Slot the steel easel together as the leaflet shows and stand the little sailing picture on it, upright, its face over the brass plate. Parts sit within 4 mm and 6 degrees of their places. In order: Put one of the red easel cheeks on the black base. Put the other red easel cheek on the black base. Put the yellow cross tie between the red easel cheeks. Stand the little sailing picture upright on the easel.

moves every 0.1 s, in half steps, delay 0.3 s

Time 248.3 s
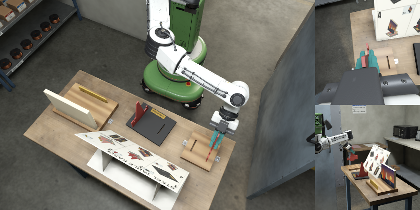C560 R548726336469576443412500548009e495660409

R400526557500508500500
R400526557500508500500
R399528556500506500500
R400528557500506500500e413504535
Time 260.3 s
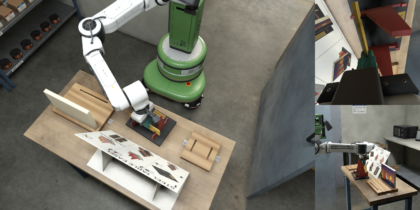C560 R485750367514599490557500582004e430681440

R500510500
R498508501
R498508501
R498510501
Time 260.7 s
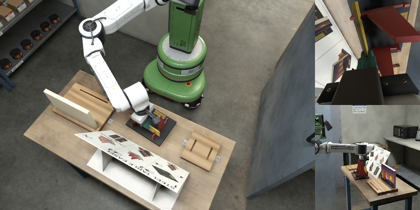C560 R485752367513599490557500582004e430682440

R501510502
R501510502
R500508500
R500508500
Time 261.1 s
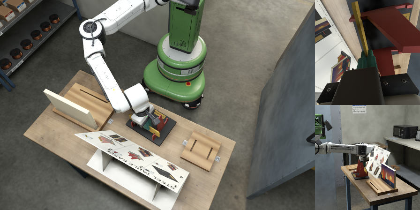C560 R485755367513599490557500582004e430683440

R500510500
R500510500
R500508500
R501508502
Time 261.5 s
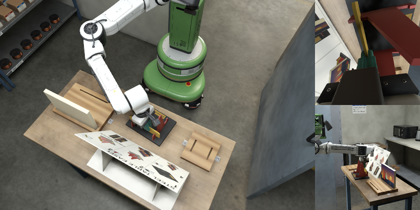C560 R485757367513599490557500582004e431685439

R501510502
R500510500
R498506501
hold
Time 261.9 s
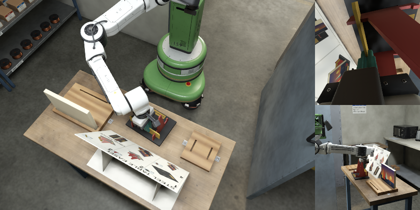C560 R485760367513599490557501582004e431686439

R500498500
hold
hold
hold
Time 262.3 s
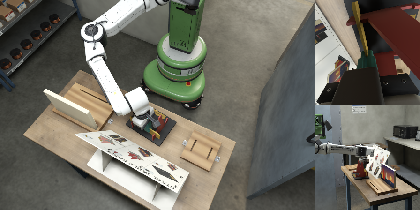C560 R485760367514599490557500582004e431686439

hold
hold
R498500501500500500514
hold
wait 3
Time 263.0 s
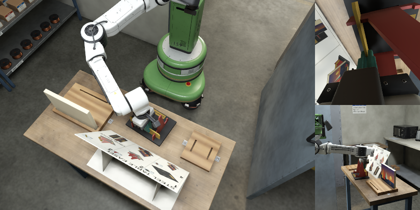C560 R485760367514599490557500582004e431686439

R501498502
hold
hold
hold
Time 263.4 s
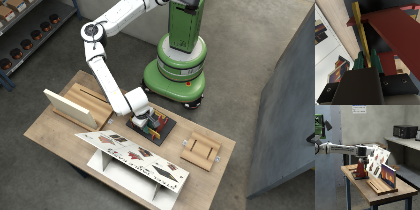C560 R485760367514599490557500582018e431686440

R500474500
R500444500
R500412500
R500394500
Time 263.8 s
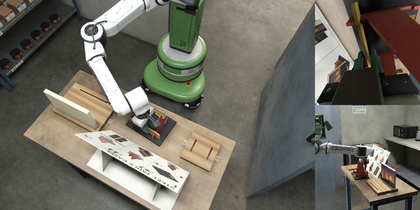C560 R485758367514599490557500582018e431685440

R494386502
R482388503500500497505
R458402507497498492500
R431420513494496489511
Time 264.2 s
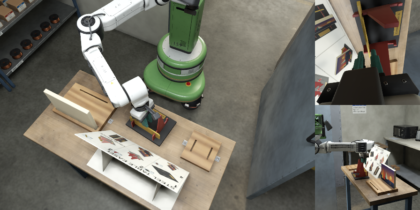C560 R485738367514599490557501582018e429673440

R409448520492496486500
R398472521489496483510
R390488522491496482500
R390492522491494482506
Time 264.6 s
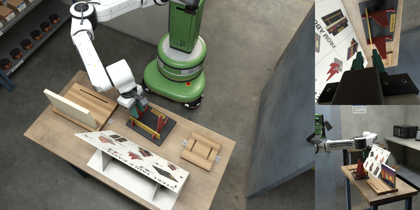C560 R474721369519597487556500583029e424668447

R390494522489494483500
R390494522489496483506
R392494523489496483500
R392494523491496485505
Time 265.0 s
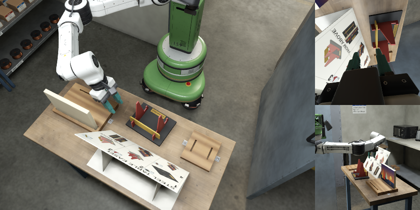C560 R451719374532593481553499585041e415673463

R390496522491496485500
R390498522492496486500
R392506523493496491500
R399510523495498494500
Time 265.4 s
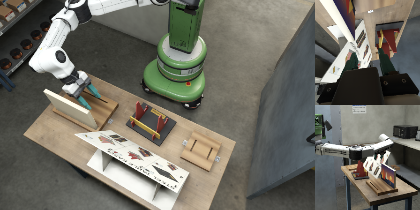C560 R425717379545586475550499587052e411681475

R419514517
R445510510500500500503
R472506504
R491502502
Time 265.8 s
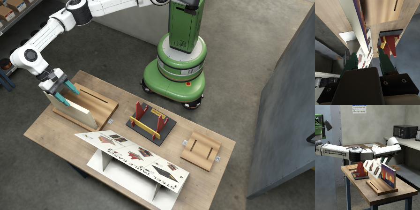C560 R404719384551581472548500588052e411683474

hold
hold
hold
hold
